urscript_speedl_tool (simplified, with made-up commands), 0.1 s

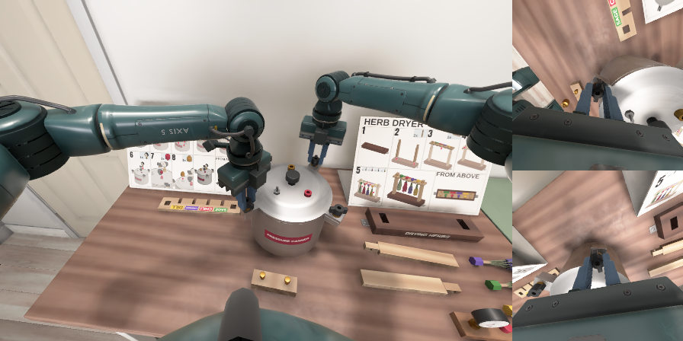R 177 375 486, 0 100 0, 93 0 -37, 20. L -22 375 324, 0 100 0, 67 0 74, 20. Base. Camera 567, 0 65 76, 100 0 0

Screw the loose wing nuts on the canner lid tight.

right: speedl(in_tool([0.000, 0.000, 0.000, 0.00, 0.00, 2.21]), a=5)
right: rq_move(254)
left: speedl(in_tool([0.003, -0.003, 0.000, 0.03, 0.01, 2.24]), a=5)
left: rq_move(255)
set_base([0.000, 0.000, 0.00])
